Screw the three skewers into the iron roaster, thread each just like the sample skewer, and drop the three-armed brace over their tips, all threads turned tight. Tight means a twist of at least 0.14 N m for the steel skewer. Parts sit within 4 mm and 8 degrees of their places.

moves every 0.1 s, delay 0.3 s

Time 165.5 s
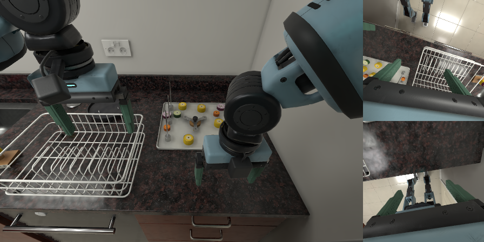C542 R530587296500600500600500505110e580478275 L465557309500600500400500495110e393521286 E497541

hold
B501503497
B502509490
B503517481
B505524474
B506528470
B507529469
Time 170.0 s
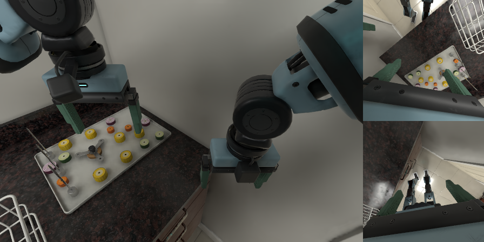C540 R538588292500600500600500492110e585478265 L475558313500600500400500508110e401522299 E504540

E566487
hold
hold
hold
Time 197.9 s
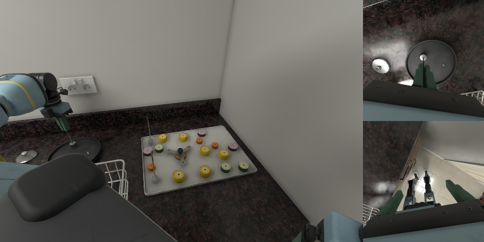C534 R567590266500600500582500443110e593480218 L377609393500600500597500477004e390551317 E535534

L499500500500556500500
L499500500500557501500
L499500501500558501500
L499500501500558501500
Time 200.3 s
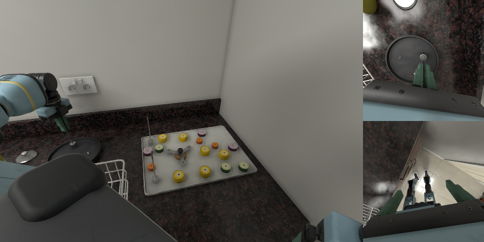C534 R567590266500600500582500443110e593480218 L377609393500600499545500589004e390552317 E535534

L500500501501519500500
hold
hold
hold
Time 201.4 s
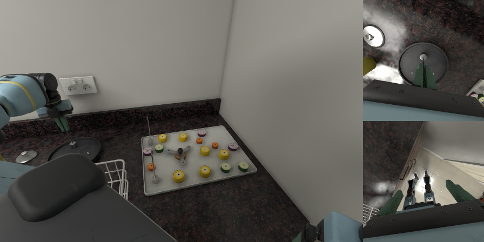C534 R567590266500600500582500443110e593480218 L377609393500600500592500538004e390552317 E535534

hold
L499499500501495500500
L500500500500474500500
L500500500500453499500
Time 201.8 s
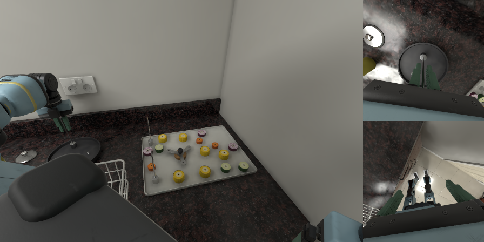C534 R567590266500600500582500443110e593480218 L377609393500600500592500539014e390552317 E535534

L500500500500444499500
L499499500500442500500
L500500500500443500500
L501500500500443500500
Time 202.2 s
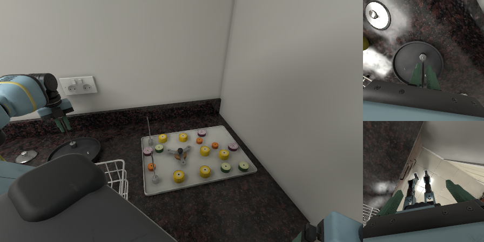C534 R567590266500600500582500443110e593480218 L376609393501600500546500589014e390552317 E535534

L500500500500442499500
L500500500500442499500
L500500500499442500500
L500500500499443500500
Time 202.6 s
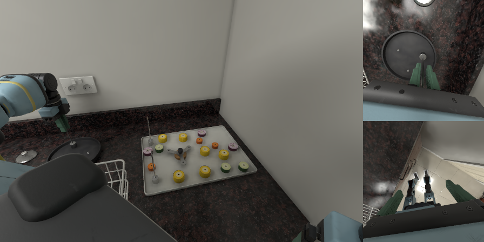C534 R567590266500600500582500443110e593480218 L376609393501600500461500592014e390552317 E535534

L500500500500443499500
L500499500500442500500
L500500499500443500500
L500501500500443499500
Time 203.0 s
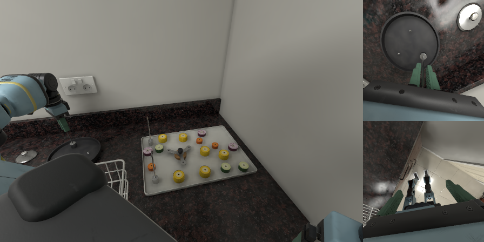C534 R567590266500600500582500443110e593480218 L376609393500600500405500530014e390552317 E535534

L500500500500442499500
L501500500500442499500
L500499500500443500500
L500499500499443500500
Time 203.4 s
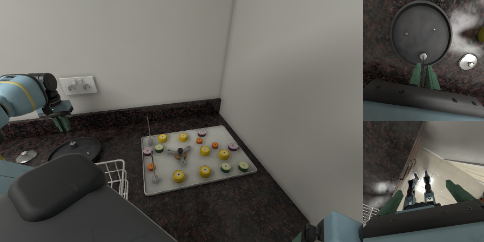C534 R567590266500600500582500443110e593480218 L376609393500600500410501456014e390552317 E535534

L500500500500442499500
L500501500500443500500
L499500500500443500500
L500500500500442499500
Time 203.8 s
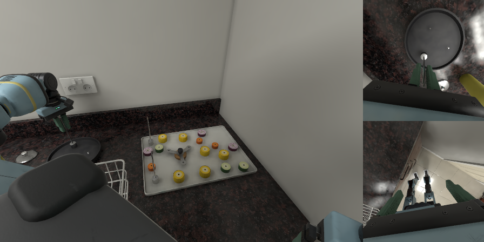C534 R567590266500600500582500443110e593480218 L376609393500600500487500401014e390552317 E535534

L500499500500442500500
L500500500500443500500
L500500500500443499500
L500499500500448499500
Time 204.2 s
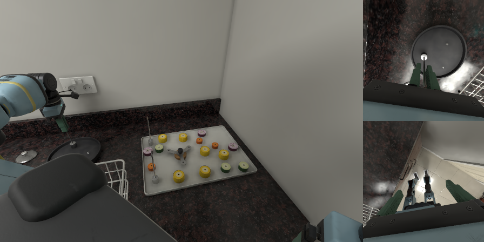C534 R567590266500600500582500443110e593480218 L376609393500600500559500419014e390552317 E535534

L500500500500469500500
L500500500500490500500
L500500500
hold
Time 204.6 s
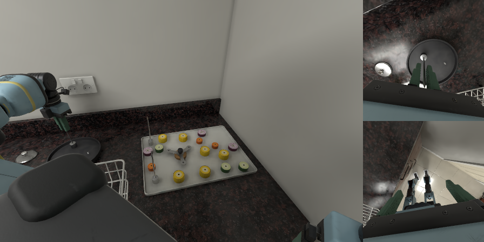C534 R567590266500600500582500443110e593480218 L376609393500600500597500477014e390552317 E535534

hold
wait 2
L501500499
hold
L500500500
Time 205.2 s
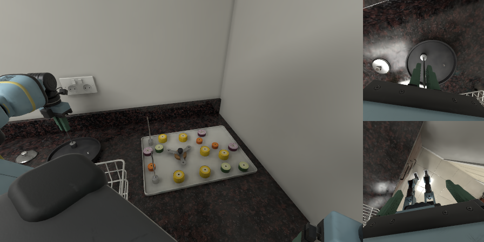C534 R567590266500600500582500443110e593480218 L376609393501600500597499477014e390552317 E535534

hold
L500500500500500500485
hold
hold
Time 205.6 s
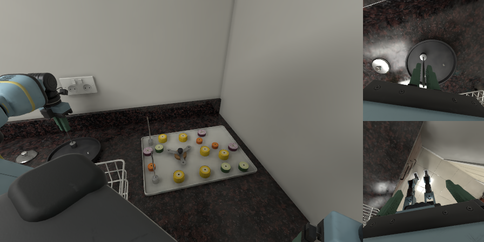C534 R567590266500600500582500443110e593480218 L377609393501600500597499477014e390552317 E535534

hold
hold
L500500500500515500500
L500500500500538500500
L500500500500553501500
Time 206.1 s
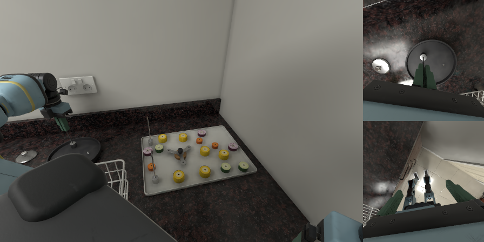C534 R567590266500600500582500443110e593480218 L377609393500600500597500474004e390551317 E535534

L500500500500557501500
L499500500500557501500
L499500500500557501500
L499500501500558501500
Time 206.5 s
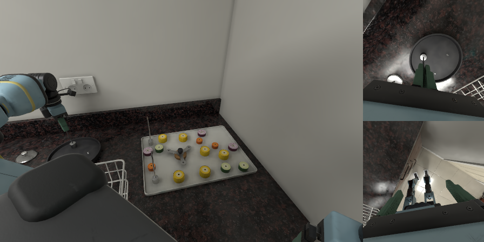C534 R567590266500600500582500443110e593480218 L377609393501600500550500413004e390552317 E535534

L499500501500558501500
L499500501501557501500
L499500501501557501500
L499500501501558501500
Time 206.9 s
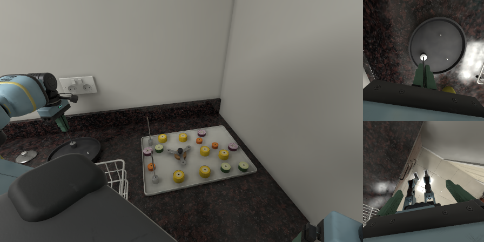C534 R567590266500600500582500443110e593480218 L377609393501600499476499403004e390553317 E535534

L500500501501558500500
L500500501501557500500
L500500502501557500500
L500500502501558500500
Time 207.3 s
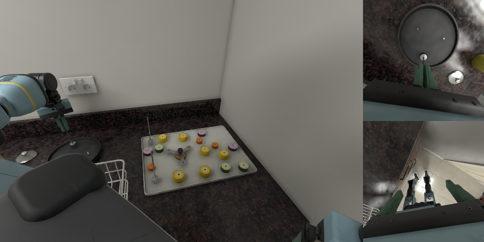C534 R567590266500600500582500443110e593480218 L377609393500600499411500455004e390552317 E535534

L500500501501558500500
L500500501501558500500
L500500501501558500500
L500500501501557500500
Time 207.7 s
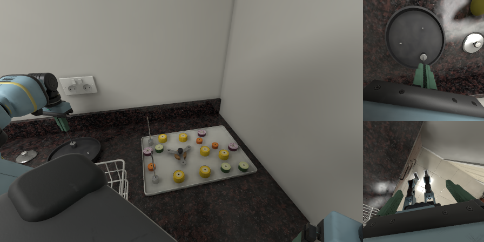C534 R567590266500600500582500443110e593480218 L377609393500600499413500549004e390553317 E535534

L500500501501557500500
L500500501501558500500
L500500501500558500500
L501500501500557500500
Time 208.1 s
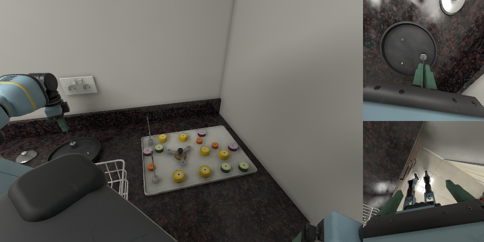C534 R567590266500600500582500443110e593480218 L376609393500600500481500598004e390552317 E535534

L500500501500557499500
L500500500500558499500
L500500500501558500500
L500500500501542500500
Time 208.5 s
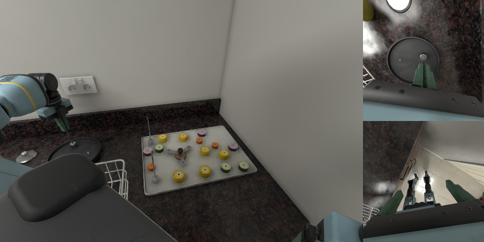C534 R567590266500600500582500443110e593480218 L377609393500600499554500584004e390553317 E535534

L500500501500519500500
hold
hold
L500500500500500500510
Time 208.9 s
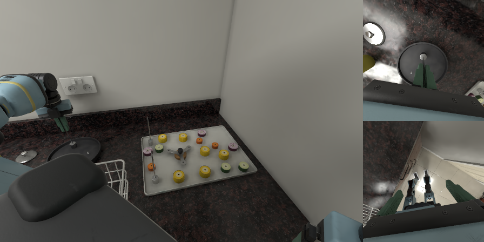C534 R567590266500600500582500443110e593480218 L377609393500600499592500538004e390553317 E535534

hold
hold
hold
hold
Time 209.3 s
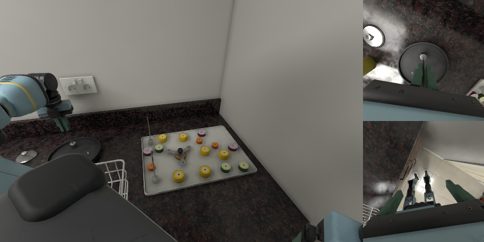C534 R567590266500600500582500443110e593480218 L377609393500600499592500538014e390553317 E535534

L500500500501484500500
L500500500500461500500
L500500500500447499500
L501501501500443499500
L499499500500443500500
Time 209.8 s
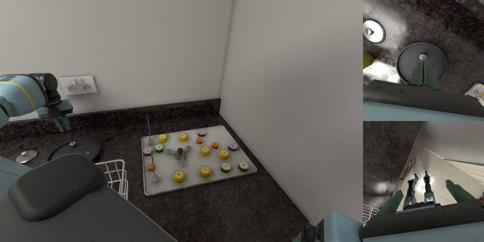C534 R567590266500600500582500443110e593480218 L377609393500600500571500570014e390552317 E535534

L500500500500443500500
L500499499500442500500
L500500499500442499500
L500500500500443499500
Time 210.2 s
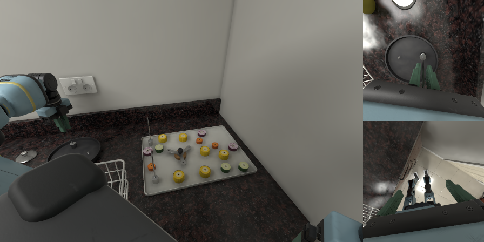C534 R567590266500600500582500443110e593480218 L376609393500600500504500600014e390552317 E535534

L500500500499443499500
L500500500499443500500
L500500500500443500500
L500500500500442500500
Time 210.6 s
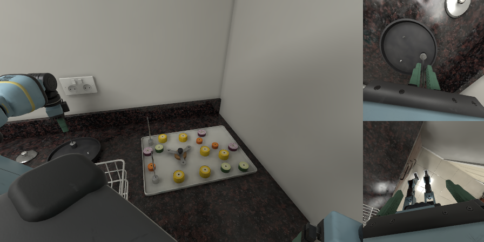C534 R567590266500600500582500443110e593480218 L376609393501600500426500567014e390552317 E535534

L500500499500442500500
L500500500500443499500
L499499500500443499500
L501500500500442499500
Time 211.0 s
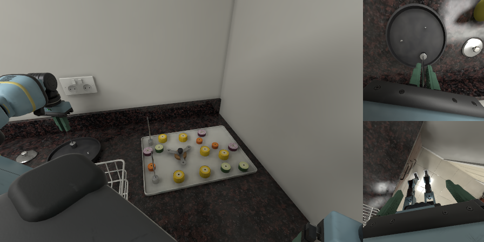C534 R567590266500600500582500443110e593480218 L377609393500600500401500486014e390552317 E535534

L500500500500442500500
L500500500500443500500
L500500500500443499500
L500500500500442499500
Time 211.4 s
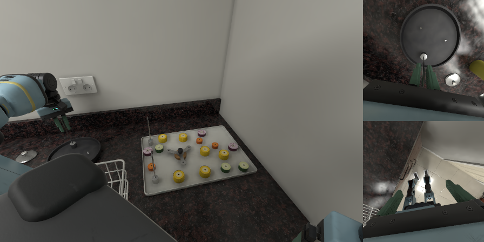C534 R567590266500600500582500443110e593480218 L376609393500600500456500410014e390552317 E535534

L500500500500442500500
L500500500500443500500
L500500500500443500500
L500500500500443499500
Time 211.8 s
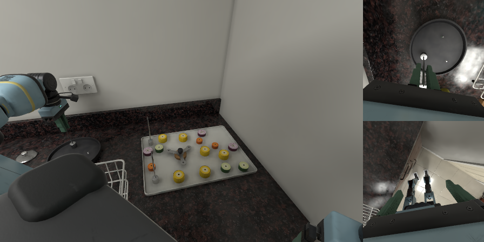C534 R567590266500600500582500443110e593480218 L376609393500600500541500409014e390552316 E535534

L500500500500443499500
L500500500500458500500
L500500500500481500500
L500500500500495500500
